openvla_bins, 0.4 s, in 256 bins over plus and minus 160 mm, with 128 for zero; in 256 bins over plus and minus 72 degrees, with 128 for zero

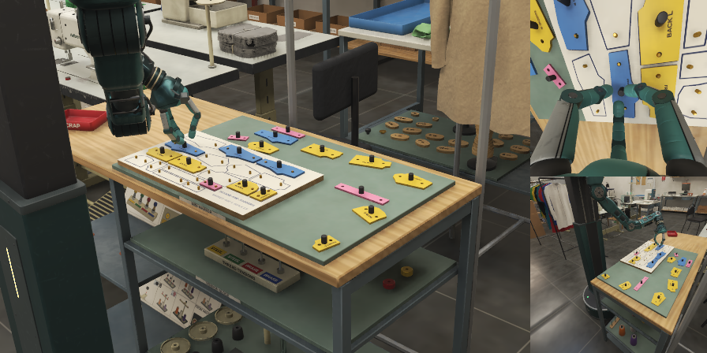R -211 -106 1826, 29 86 43, -95 30 4, 21, tips 0 -19 152, 16 9 152, -16 9 152. Base. Camera 725, -5 -91 -42

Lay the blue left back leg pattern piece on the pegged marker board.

187 110 142 125 101 120 42 128 127 129 129 128 129 127 129 128 128 128 128
